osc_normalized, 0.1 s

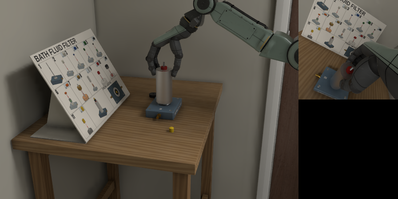R 658 38 152, 1 13 -99, 100 6 2, 49, tips 19 23 148, 27 91 150, 5 91 150, -16 86 145. Base. Camera 223 1148 522, 38 -85 -37, -92 -40 -2

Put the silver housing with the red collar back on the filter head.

[-0.004, 0.002, -0.016, 0.000, 0.000, 0.000, 0.39, -0.006, -0.075, 0.013, 0.000, 0.044, 0.006, 0.000, 0.013, 0.006, 0.000, 0.000, 0.000, 0.000, 0.000, 0.000]
